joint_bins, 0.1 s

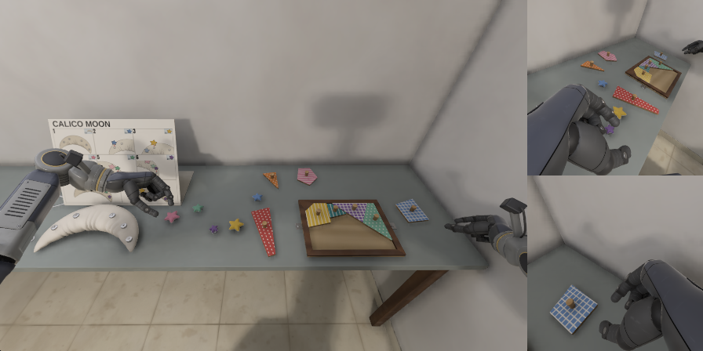R joints 103 68 -94 91 52 -33 77, 486 -546 851, 62 31 -72, 44 -90 0, 17, tips 15 25 124, 15 69 125, 7 44 74, -10 41 66, -21 39 59. L joints 62 69 -68 64 121 -92 -17, 481 261 931, -47 -62 -63, -80 60 0, 17, tips 15 -24 124, 15 -69 125, 6 -44 74, -10 -40 66, -22 -39 59. Torso joints 490. Base. Head 0 41. Camera 117 0 1359, 75 0 -66, 0 -100 0

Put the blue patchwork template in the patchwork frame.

119 124 131 122 121 127 132 43 128 128 128 128 128 128 128 128 128 128 128 128 128 128 128 128 128 128 128 128 128 128 44 128 128 128 128 128 128 128 128 128 128 128 128 128 128 128 128 128 128 128 128 128
